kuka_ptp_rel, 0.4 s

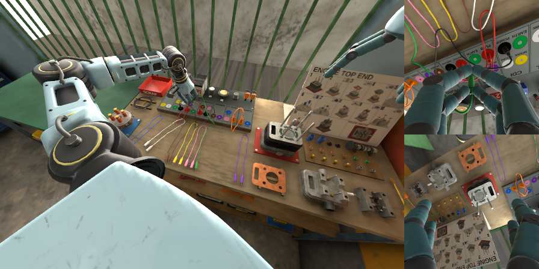R joints 126 -11 -126 24 -38 107 121, 547 -24 1228, 0 0 -100, 0 100 0, 112, tips 19 -66 131, 19 66 131, -19 66 131, -19 -66 131. L joints 95 89 -101 103 -95 70 106, 463 464 950, 26 0 -97, -1 100 0, 0, tips 19 7 130, 19 -6 130, -19 -10 131, -19 9 131. Torso joints 709. Base. Head 43 54. Camera 107 53 1400, 43 40 -81, 68 -74 0

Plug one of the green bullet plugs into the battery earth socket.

R: PTP_REL {A1 0.03, A2 0.00, A3 0.01, A4 0.07, A5 0.01, A6 -0.02, A7 0.04}
L: PTP_REL {A1 -0.34, A2 0.14, A3 0.17, A4 -0.27, A5 0.09, A6 -0.61, A7 -0.42}
